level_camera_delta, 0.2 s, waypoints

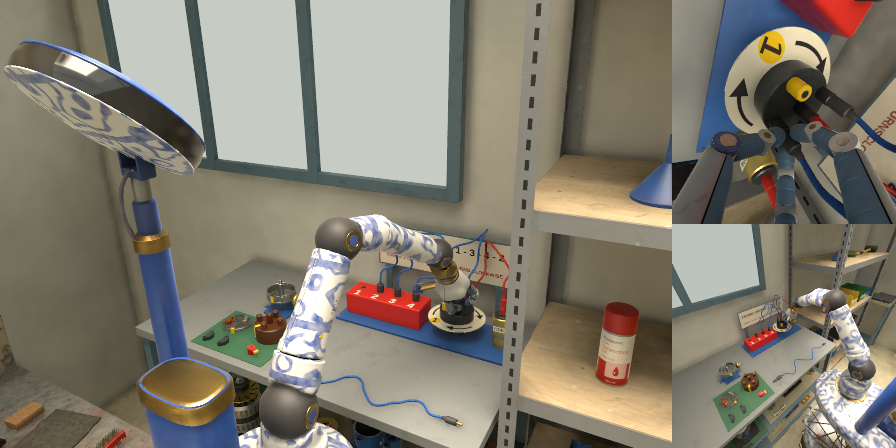R 304 754 1311, 35 82 45, 51 -57 64, 10, tips 0 -7 143, 12 9 146, -13 10 145. Base. Camera 879, -2 36 93, 100 5 0

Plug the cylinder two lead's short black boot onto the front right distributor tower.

R500501500498500501509t500519488i470480475m529480477 B500500500
